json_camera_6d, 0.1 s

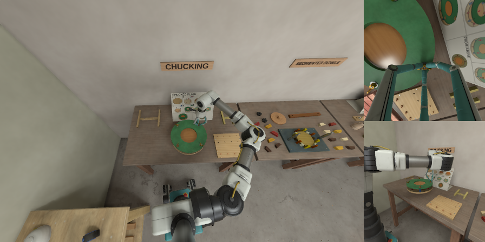R 144 24 1042, 1 53 85, 76 -55 34, 11, tips 0 -11 199, 10 6 199, -11 6 199. Base. Head -10 58. Camera 1008, 0 -53 -85
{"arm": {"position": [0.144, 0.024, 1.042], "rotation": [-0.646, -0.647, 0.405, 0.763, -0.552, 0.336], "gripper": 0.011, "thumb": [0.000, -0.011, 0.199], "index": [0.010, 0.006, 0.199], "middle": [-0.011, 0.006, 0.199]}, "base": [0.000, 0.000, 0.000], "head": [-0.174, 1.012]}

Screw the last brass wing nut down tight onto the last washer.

{"arm": {"position": [0.144, 0.023, 1.041], "rotation": [-0.489, -0.740, 0.463, 0.872, -0.418, 0.253], "gripper": 0.000, "thumb": [0.000, 0.000, 0.195], "index": [-0.004, -0.002, 0.193], "middle": [0.006, -0.003, 0.192]}, "base": [0.000, 0.000, 0.000], "head": [-0.173, 1.012]}
